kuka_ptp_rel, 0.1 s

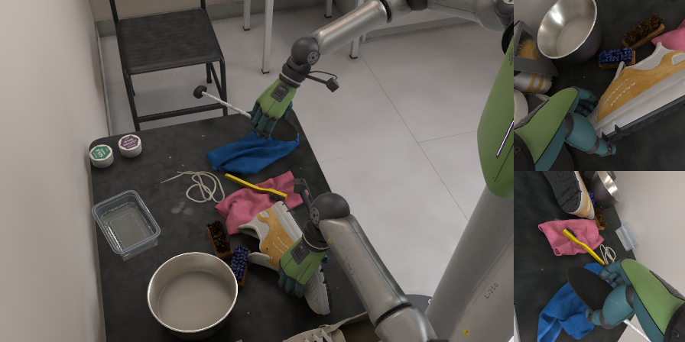R joints 51 56 -72 93 77 -40 -34, 557 -248 84, 17 -10 -98, 48 88 -1, 47, tips 16 13 124, 21 74 125, 4 75 126, -13 79 121, -27 67 109. L joints 38 41 -62 111 38 -92 92, 436 159 65, -31 -24 -92, -77 -49 40, 71, tips 15 -3 126, 21 -91 126, 4 -87 127, -13 -85 122, -28 -85 109. Camera 462 805 1101, 9 -66 -75, -99 -13 0

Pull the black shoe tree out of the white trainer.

R: PTP_REL {A1 0.27, A2 -0.85, A3 0.46, A4 -1.97, A5 4.30, A6 -1.91, A7 -7.19}
R: GRIP(32.2)
L: GRIP(56.1)
